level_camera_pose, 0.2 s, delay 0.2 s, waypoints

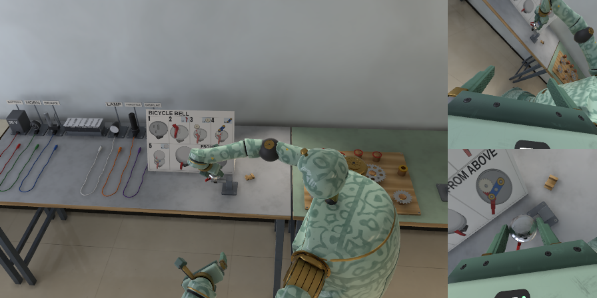R -113 1328 1301, 26 85 45, 87 0 -49, 58. L -115 1122 699, 2 59 80, 87 -40 28, 110. Base. Camera 1433, -4 67 74, 100 5 0
R472832575526585545587500451058 L471781425502559580587460528110 B500500500

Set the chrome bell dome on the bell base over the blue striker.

R472831575525586545587500450050
